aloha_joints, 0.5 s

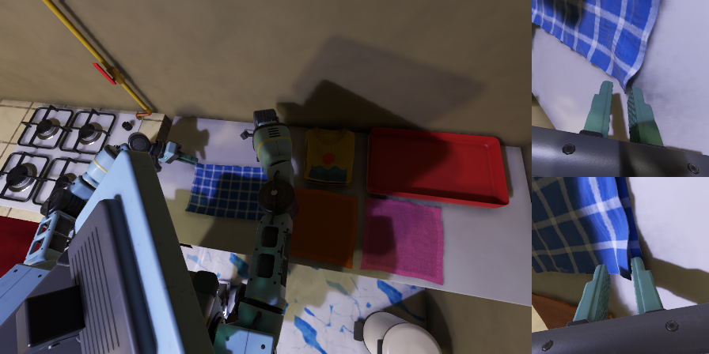R joints 111 6 -101 29 106 -103 -67, 589 -170 29, -47 -1 -88, 88 0 -47, 24. L joints 86 38 -64 79 103 -63 -150, 586 134 29, 5 -71 -71, -6 70 -71, 18. Torso joints 381. Base. Camera 242 -317 898, 33 16 -93, 16 -98 -11
[1.507, 0.667, -1.121, 1.381, 1.794, -1.098, -2.619, 0.16, 1.930, 0.108, -1.757, 0.514, 1.857, -1.801, -1.163, 0.22, 0.381, 0.000, 0.000, 0.000]

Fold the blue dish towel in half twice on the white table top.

[1.602, 0.775, -1.177, 1.551, 1.706, -1.103, -2.358, 0.16, 2.040, 0.253, -1.766, 0.847, 1.872, -1.706, -0.989, 0.22, 0.382, 0.000, 0.000, 0.000]
